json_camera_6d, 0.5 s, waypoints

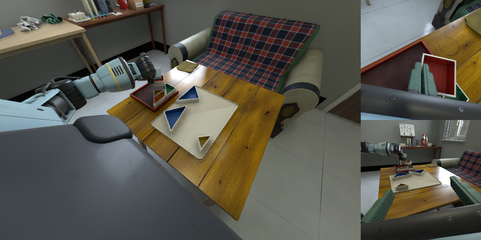R 414 166 183, -48 -65 59, 83 -55 8, 110. L -166 -250 732, -7 -10 99, 99 -10 6, 3. Base. Head 40 52. Camera 1144, 0 -62 -79
{"right": {"position": [0.414, 0.166, 0.183], "rotation": [-0.269, -0.534, -0.801, 0.833, -0.546, 0.084], "gripper": 0.110}, "left": {"position": [-0.166, -0.250, 0.732], "rotation": [-0.094, -0.989, -0.110, 0.993, -0.101, 0.064], "gripper": 0.003}, "base": [0.000, 0.000, 0.000], "head": [0.698, 0.908]}

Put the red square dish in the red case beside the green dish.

{"right": {"position": [0.414, 0.167, 0.183], "rotation": [-0.269, -0.534, -0.801, 0.833, -0.546, 0.085], "gripper": 0.110}, "left": {"position": [-0.169, -0.241, 0.741], "rotation": [-0.093, -0.991, -0.099, 0.994, -0.099, 0.052], "gripper": 0.000}, "base": [0.000, 0.000, 0.000], "head": [0.697, 0.908]}
